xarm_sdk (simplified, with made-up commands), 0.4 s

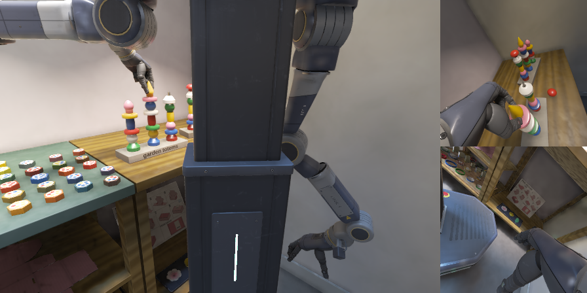R 103 -289 547, 0 0 -100, 65 76 0, 96, tips 15 -12 123, 21 106 124, 4 106 125, -13 107 122, -28 104 102. L 439 260 1090, -4 -20 -98, -98 22 -1, 14, tips 15 -27 124, 15 -66 125, 6 -45 63, -11 -43 56, -22 -42 51. Base. Camera -475 50 1172, 94 -7 -32, -7 -100 1
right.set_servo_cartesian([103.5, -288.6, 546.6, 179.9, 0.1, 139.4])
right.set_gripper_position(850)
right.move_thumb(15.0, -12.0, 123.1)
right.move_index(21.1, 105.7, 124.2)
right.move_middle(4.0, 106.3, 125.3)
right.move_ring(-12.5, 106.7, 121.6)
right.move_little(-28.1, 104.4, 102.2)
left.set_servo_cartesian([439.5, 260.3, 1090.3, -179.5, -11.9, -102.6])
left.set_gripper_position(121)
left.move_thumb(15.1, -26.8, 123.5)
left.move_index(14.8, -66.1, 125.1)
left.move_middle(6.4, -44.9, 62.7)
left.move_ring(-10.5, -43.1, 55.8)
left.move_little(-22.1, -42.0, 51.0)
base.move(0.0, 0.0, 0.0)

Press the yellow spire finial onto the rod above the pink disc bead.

right.set_servo_cartesian([103.6, -288.5, 546.4, 179.9, 0.0, 139.4])
left.set_servo_cartesian([439.9, 260.6, 1088.7, -179.7, -12.0, -102.5])
left.set_gripper_position(166)
left.move_thumb(15.0, -22.5, 123.9)
left.move_index(14.7, -70.0, 125.4)
left.move_ring(-10.7, -43.4, 55.6)
left.move_little(-21.7, -41.9, 50.9)
